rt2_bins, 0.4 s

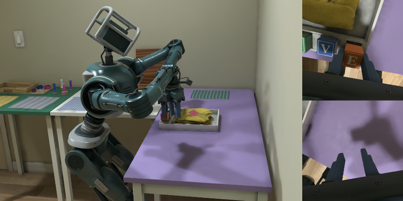R 365 -132 936, 8 9 -99, 70 -71 -1, 35. L 279 80 855, 0 0 -100, -2 -100 0, 35. Base. Camera 582 -1645 1497, -20 93 -31, 98 20 -5

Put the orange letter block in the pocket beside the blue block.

0 128 128 128 128 128 128 174 128 127 122 129 127 129 254 128 128 128
